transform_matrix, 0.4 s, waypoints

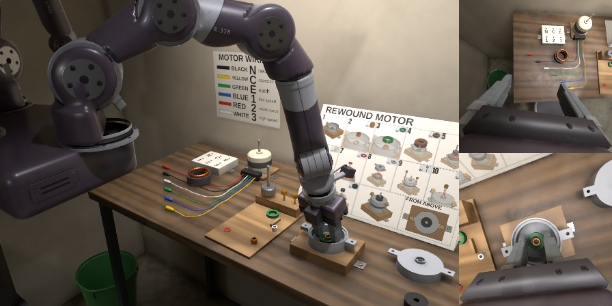R 442 -446 53, 33 -4 -94, -16 -99 -1, 34. L 401 256 293, 48 -11 -87, -22 -98 1, 94. Base. Camera -279 -745 571, 72 58 -37, 61 -79 -5
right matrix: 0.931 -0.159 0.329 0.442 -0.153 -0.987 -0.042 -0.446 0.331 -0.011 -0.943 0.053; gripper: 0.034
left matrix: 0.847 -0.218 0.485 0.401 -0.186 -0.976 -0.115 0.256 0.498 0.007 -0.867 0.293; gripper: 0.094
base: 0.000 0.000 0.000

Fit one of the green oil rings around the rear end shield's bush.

right matrix: 0.931 -0.158 0.328 0.441 -0.154 -0.987 -0.041 -0.445 0.330 -0.013 -0.944 0.051; gripper: 0.049
left matrix: 0.847 -0.218 0.485 0.401 -0.186 -0.976 -0.115 0.256 0.498 0.008 -0.867 0.293
